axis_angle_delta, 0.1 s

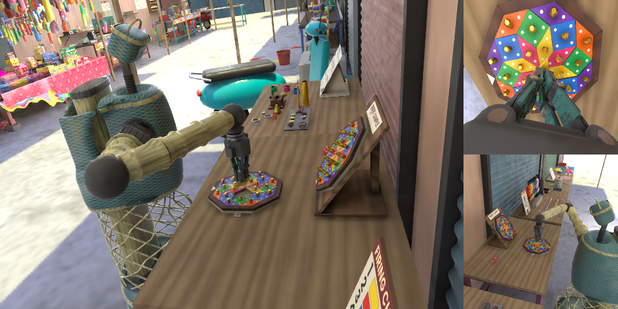R 503 -355 84, -1 1 -100, 78 -63 -1, 6. Base. Camera 621 -1534 707, -11 91 -41, 99 5 -15

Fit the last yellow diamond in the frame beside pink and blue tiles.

position: -1.6 -2.3 -0.8; rotation: -0.11 0.21 0.97 4.1; gripper: 0.0
base: 0.0 0.0 0.0
